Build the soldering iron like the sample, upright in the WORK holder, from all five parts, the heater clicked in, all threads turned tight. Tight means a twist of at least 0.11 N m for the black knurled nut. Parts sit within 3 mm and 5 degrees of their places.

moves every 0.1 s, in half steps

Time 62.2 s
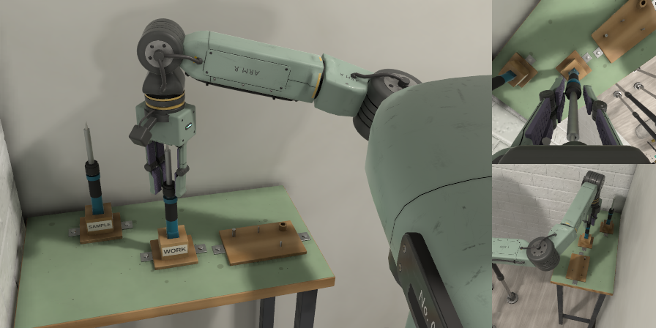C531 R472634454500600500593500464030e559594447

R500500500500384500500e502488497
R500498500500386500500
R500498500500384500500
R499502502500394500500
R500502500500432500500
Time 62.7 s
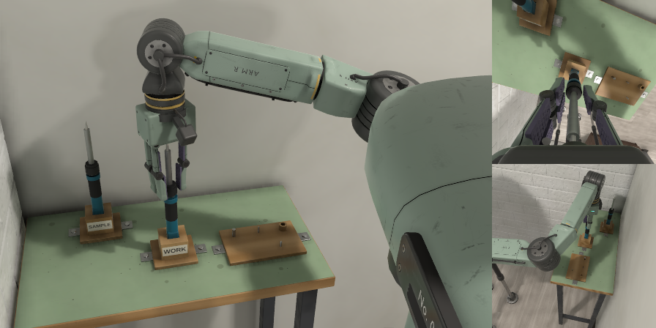C531 R472634455500600500579500561030e559594447

R500500500500472500500
hold
R500500500
R500500500500504500491
R500500500500518500500
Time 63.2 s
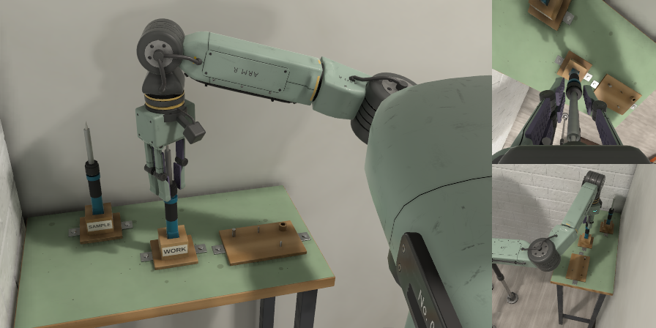C531 R471634454500600500571500570028e559595447

R500500500500536500500
R500500500500568500500
R500500500500598500500
R500500500500612500496
R500500500500616500500
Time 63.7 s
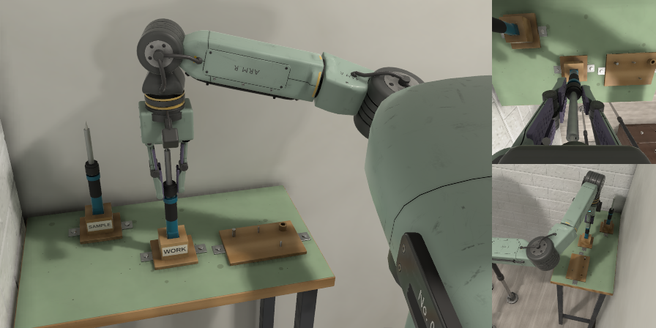C531 R471634454500600500599500510023e560592447

R500500500500614500500
R500500500500616500500
R500500500500614500500
R500500500500614500500
R500500500500614500500
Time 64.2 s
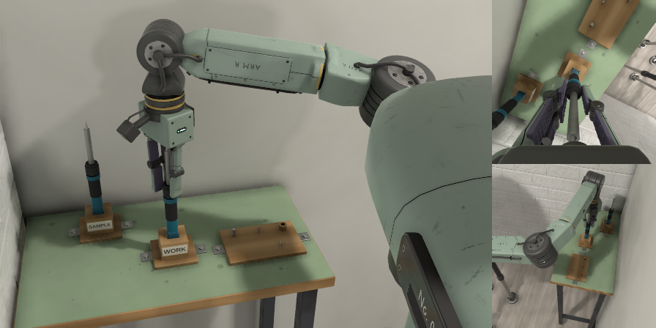C531 R471634454500600500559500419023e561587445

R500500500500614500500
R500500500500614500500
R500500500500616500500e500494497
R500500500500614500500
R500500500499614502500
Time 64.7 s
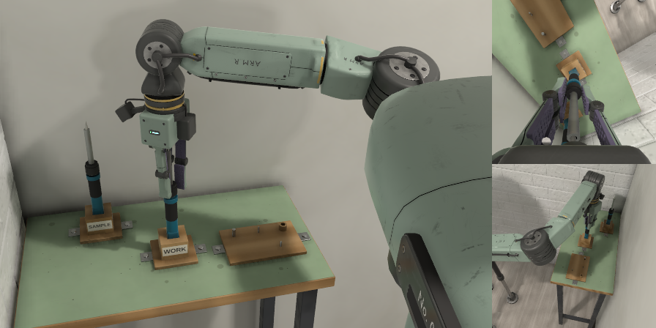C531 R471634454500600501470501405023e561583444

R500500500499614502500e500504503
R500500500500616500500
R500500500498616499500e497502500
R500500500498616499500e499508502
R500500500500614500500
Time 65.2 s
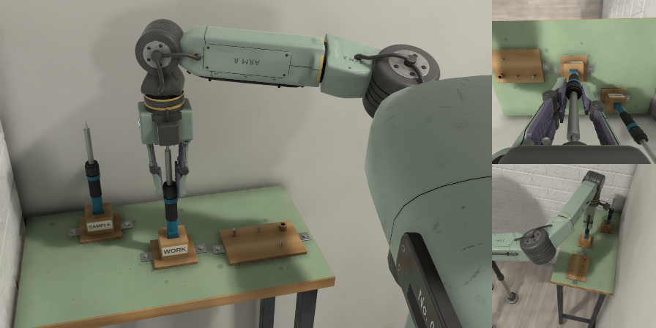C531 R471634454500600500401500487023e561583444

R500500500500616500500e501496498
R501500498500616500500e500504503
R500500500500614500500
R500500500500616500500
R500500500500606500500
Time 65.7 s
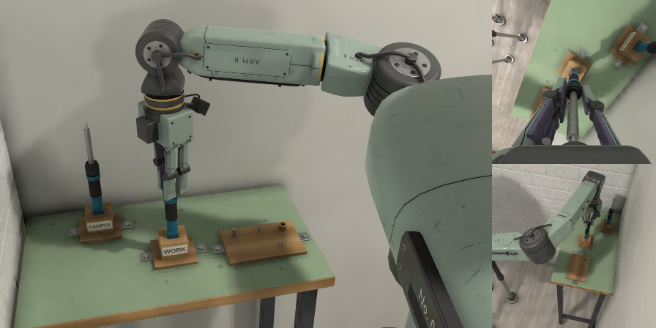C531 R471634455500600500432500573023e561581443

R500500500500568500500
hold
hold
hold
R500500500500484500510
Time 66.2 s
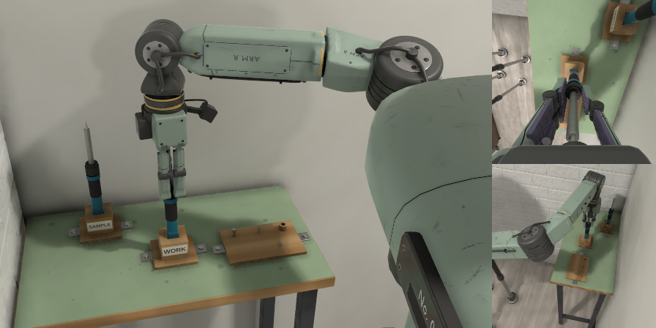C531 R471634455500600500466500594023e561579442

R500500500500462500507
R500500500500430500500
R500500500500402500500e499528512
R500500500500386500500
R500500500500386500500
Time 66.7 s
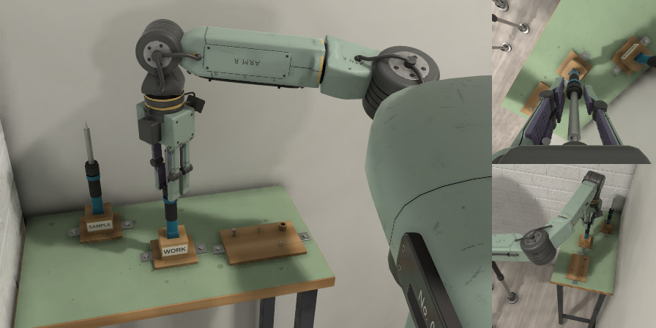C531 R471634455500600500415500552031e561584444

R500500500500384500500
R500500500500388500500
R500502500500384500500
R500500500500386500500
R500500500500386500500
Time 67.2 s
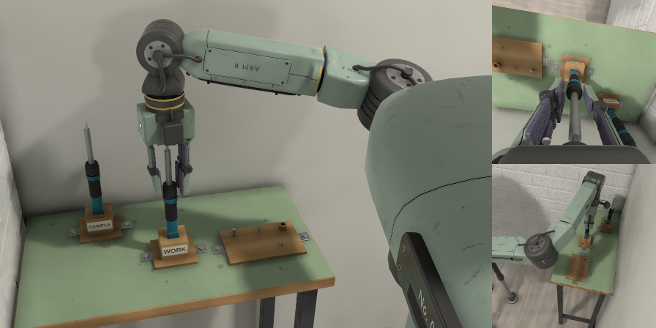C531 R471634455500600500412500452031e560589446

R500500500500386500500
R498500499500384500500
R500500500500386500500
R500500500500384500500
R500502500500384500500e503498500
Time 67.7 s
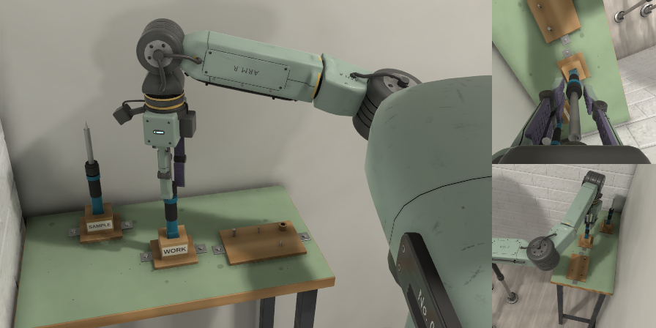C531 R471634455500600500497500400031e559593447

R500502500500386500500
R500498500500386500500
R500500500500386500500
R500500500500386500500e504492498
R500500500500386500500
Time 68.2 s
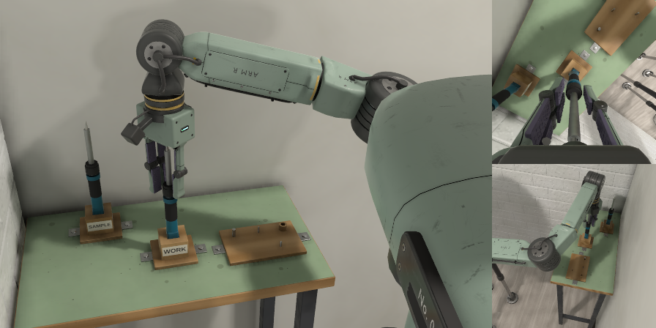C531 R471635454500600500585500447031e559594447

R500498500500386500500
R500502500499384502500
R500500500500386500500e505488497
R500500500500384500500
R500498500500394500500
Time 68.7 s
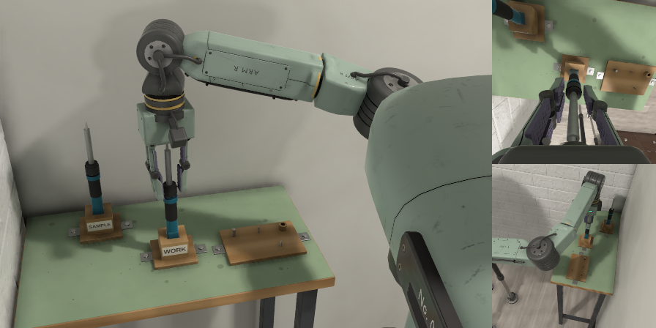C531 R471634455500600500593500537031e559593447

R500502500500434500500
R500500500500474500500
hold
R500500500
hold
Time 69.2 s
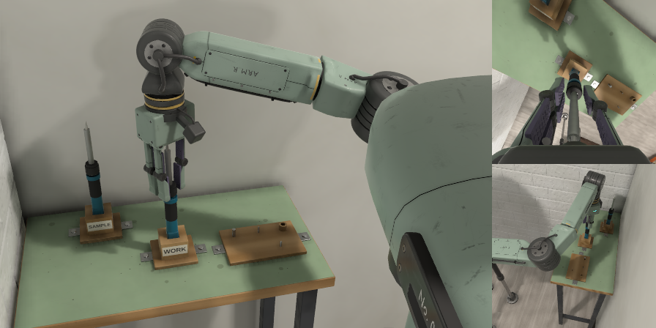C531 R471634454500600500571500571031e559594447

hold
R500500500500518500490
R500500500500538500500
R500500500500570500500
R500500500500598500500
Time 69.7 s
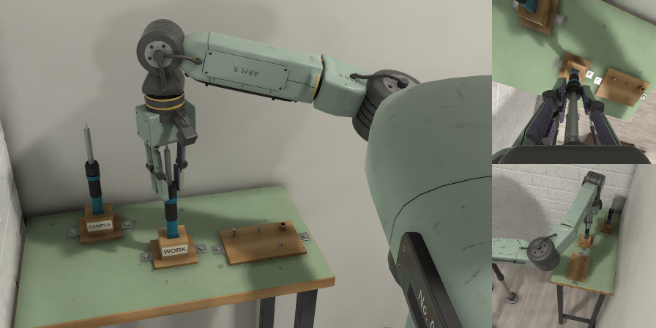C531 R471635454500600500583500556024e559593447

R500500500500610500500
R500500500500614500496e505476494
R500500500500614500500
R500500500500614500500
R500500500500614500500
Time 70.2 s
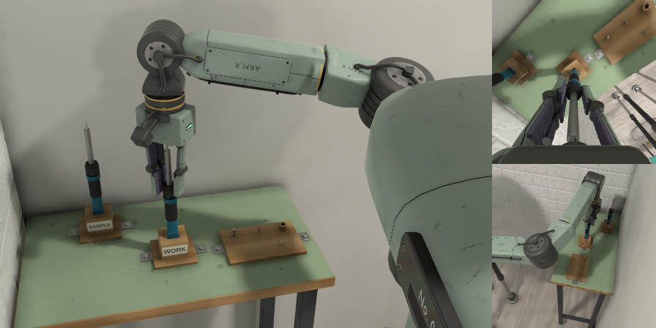C531 R471635454500600500591500459023e561587445

R500500500500614500500
R500500500500614500500
R500500500498614499500
R500500500500616500500e501496498
R500500500500614500500
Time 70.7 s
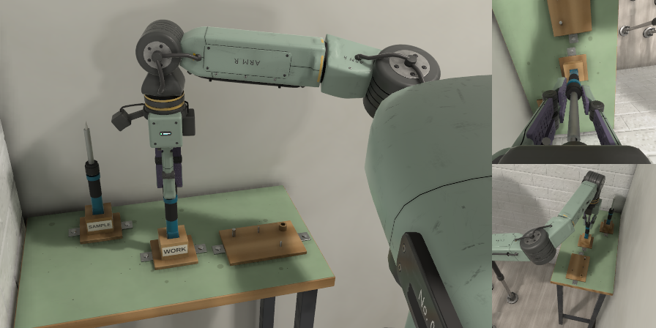C531 R471635455500600500511500401023e561583444

R500500500500614500500e502494497
R500500500500614500500e499504502
R500500500500616500500
R500500500500616500500e502504501
R500500500500614500500e499506502
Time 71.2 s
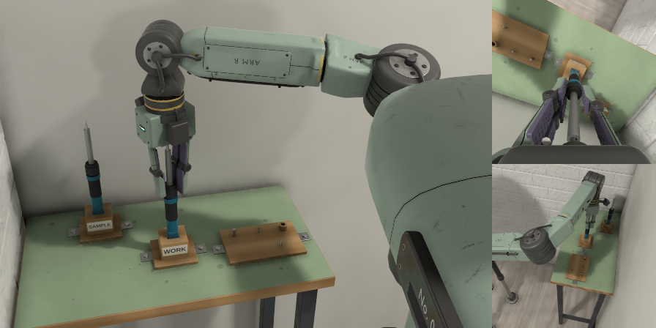C531 R471635454500600501415500448023e561583444

R500500500500616500500
R500500500500614500500e498498499
R500500500500614500500e499504502
R500500500500616500500
R500500500500618500500e499504502
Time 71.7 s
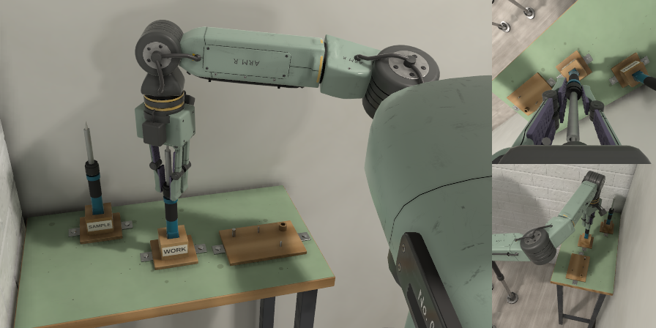C531 R471635455500600500412500548023e561582443

R501500498500616500500
R500500500500608500500e501496498
R500500500500566500500
R500500500500526500500
hold
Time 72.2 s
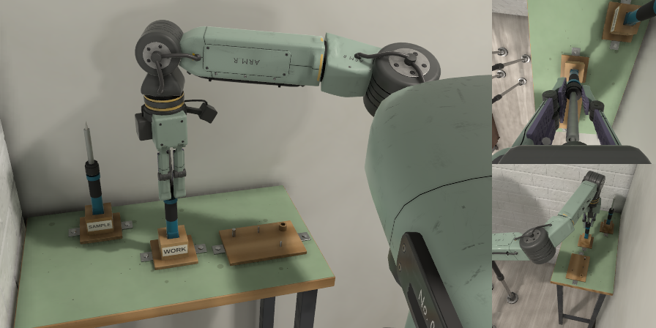C531 R471635454500600500466500594023e561582443

hold
R500500500500484500510
R500500500500462500507
R500500500500430500500
R500500500500402500500
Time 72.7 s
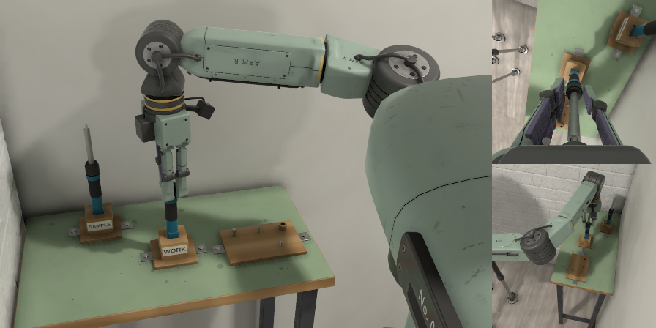C531 R471635454500600500442500581031e561583444

R500500500500390500500
R500500500500386500500
R500500500500384500500
R500500500500386500500
R500500500500384500500
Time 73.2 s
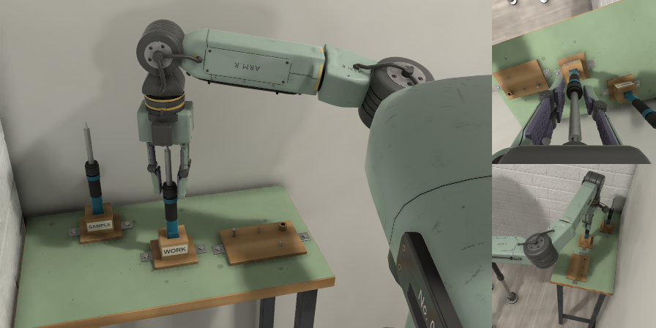C531 R472635454500600500400500493031e560588446

R500500500500384500500
R500500500500386500500
R500500500500384500500
R500502500500386500500e495526506
R498500499500384500500e499508502
